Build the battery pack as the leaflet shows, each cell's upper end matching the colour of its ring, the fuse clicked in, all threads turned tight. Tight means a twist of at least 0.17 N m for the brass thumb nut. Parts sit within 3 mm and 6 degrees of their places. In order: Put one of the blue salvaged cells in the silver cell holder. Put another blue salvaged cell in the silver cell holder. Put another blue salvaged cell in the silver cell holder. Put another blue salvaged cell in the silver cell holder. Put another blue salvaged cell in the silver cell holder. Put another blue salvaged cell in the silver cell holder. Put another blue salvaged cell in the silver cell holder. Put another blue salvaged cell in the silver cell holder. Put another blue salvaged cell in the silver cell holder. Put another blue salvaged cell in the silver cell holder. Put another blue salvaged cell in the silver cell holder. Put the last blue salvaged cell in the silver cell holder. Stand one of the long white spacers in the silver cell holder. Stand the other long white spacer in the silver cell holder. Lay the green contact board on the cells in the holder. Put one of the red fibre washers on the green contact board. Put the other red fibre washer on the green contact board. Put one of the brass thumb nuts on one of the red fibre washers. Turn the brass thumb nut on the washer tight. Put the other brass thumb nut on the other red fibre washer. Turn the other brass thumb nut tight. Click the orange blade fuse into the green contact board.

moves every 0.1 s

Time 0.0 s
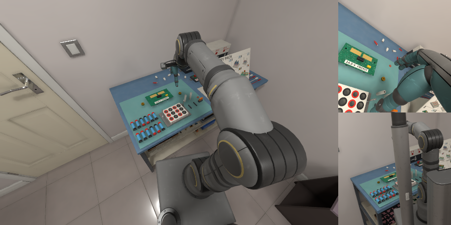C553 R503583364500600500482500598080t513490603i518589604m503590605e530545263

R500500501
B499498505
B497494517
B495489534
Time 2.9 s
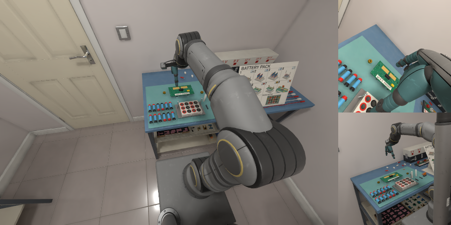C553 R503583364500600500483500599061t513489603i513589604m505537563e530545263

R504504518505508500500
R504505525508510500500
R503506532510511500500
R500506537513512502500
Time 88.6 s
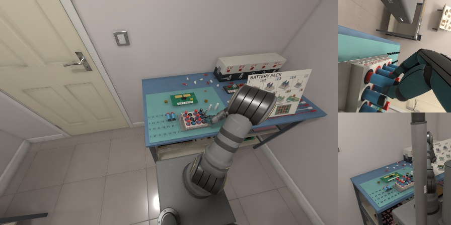C553 R552641344452567557424500435006t513525605i513550606m506537553e549556297

R500515500
R500514500
R500509501
hold
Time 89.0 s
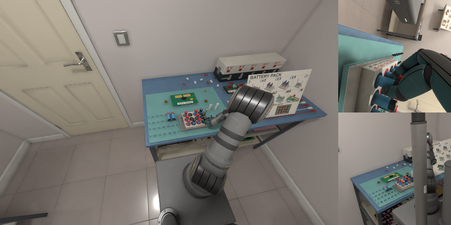C553 R552646344452567557424500435006t513525605i513550606m506537553e551558299

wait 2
Rt501506498i501494498
Rt500499500i500499500
Ri500501500
R500498500t500499500i500502500
R500487500501501500500t500498500i500502500
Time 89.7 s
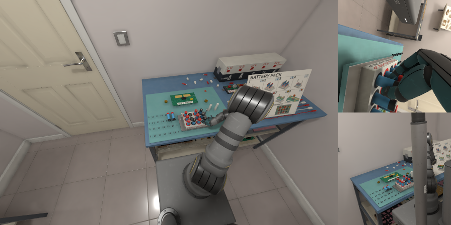C553 R552645344452567557424500435009t513523605i513552606m506537553e551558299

R497474501t500497500i500503500
R486463503500505498500t500496500i499503500
R472460505499508497500t500499500i499504500m500499503
R452468509499512496500t500501500m500499506
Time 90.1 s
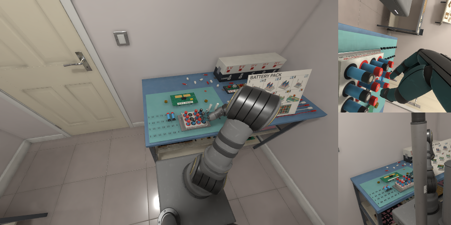C553 R547634345457568560420502440014t512520605i513555606m505537554e544551291

R437481512499514495500m500500505
R428495514499516494500m500500503
R425503514499516494500m500500502
R425510514499516494500
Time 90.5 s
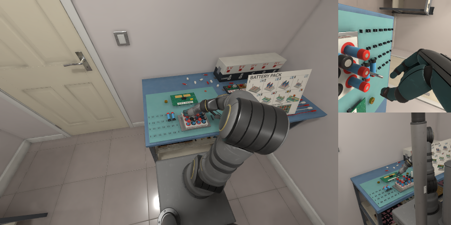C553 R519631351477571566409509459013t513521605i512557606m506536559e534545276

R428517514500516494500m500500502
R438531512500516494500m500500502
R451544510500515495500
R470549506499512496500m500500502
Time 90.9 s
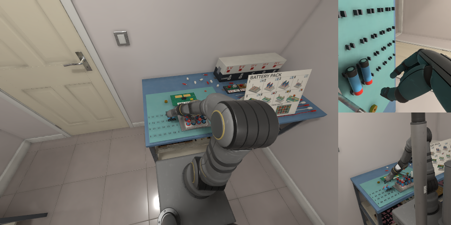C553 R498643355496573569404515478013t513521605i512557606m506536561e530545276

R486543502499508497500m500501501
R496527500
hold
hold
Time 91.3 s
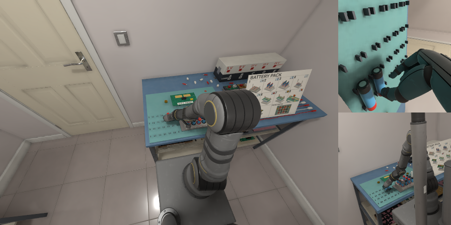C553 R496652355501573568403517482013t513521605i512557606m506537562e529547285

hold
R501507501
R500513501499500499500
R500515501
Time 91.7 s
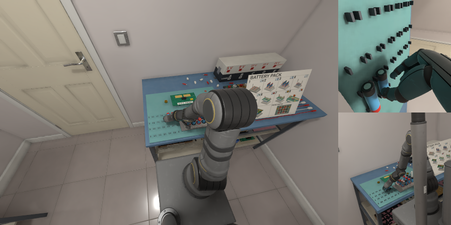C553 R496655355501574568403518482013t513521605i512557606m506537562e528548288

R500512500t500504500i500495500
R501508500t500506500i501493500
R501504500501500500500t500506500i501492500
Rt500501499i501492499
